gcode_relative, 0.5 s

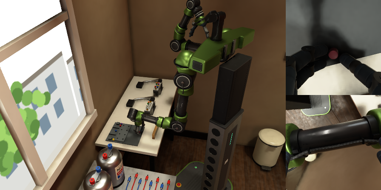R 275 -196 1551, 0 0 -100, 100 0 0, 126, tips 0 -75 146, 12 74 147, -12 74 147. L 431 309 875, 1 3 -100, 11 -99 -3, 18, tips 0 18 145, 12 -17 147, -12 -17 146. Base. Camera -663 1274 2261, 60 -56 -58, -71 -70 -5

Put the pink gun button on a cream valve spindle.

T1 G91 G1 X-0.1 Y-0.3 Z0.0
T2 G91 G1 X0.0 Y0.0 Z0.0 A0.0 B0.0 C0.0 S2.1
T2 M100 (thumb) 0.0 -4.3 -0.2
T2 M100 (index) 0.0 5.8 -0.2
T2 M100 (middle) 0.0 6.4 0.1
